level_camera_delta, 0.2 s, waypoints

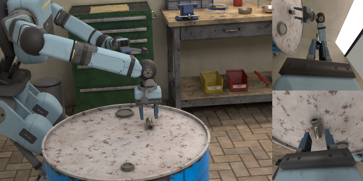R 12 637 1459, 0 100 0, -100 0 -5, 42. L -66 485 1754, 22 0 -98, 1 -100 0, 14. Camera 1559, -2 35 94, 100 6 0

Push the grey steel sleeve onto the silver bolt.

R500519500500500500500 L500500500500500500487
